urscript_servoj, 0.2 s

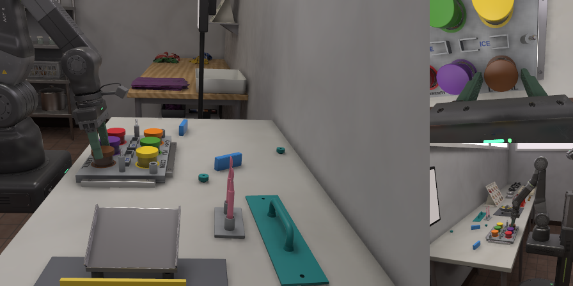R joints -1 12 131 0 28 0, 314 -61 926, 16 0 -99, 1 -100 0, 69. Torso joints 453. Base. Camera 558 -970 1268, 6 94 -33, 100 -5 4
servoj([-0.0157, 0.2097, 2.2840, 0.0019, 0.4890, 0.0079])
rq_move(95)
set_torso([0.453])
set_base([0.000, 0.000, 0.0000])

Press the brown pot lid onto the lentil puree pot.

servoj([-0.0157, 0.2166, 2.2129, 0.0012, 0.6482, 0.0136])
set_base([0.000, 0.000, 0.0001])
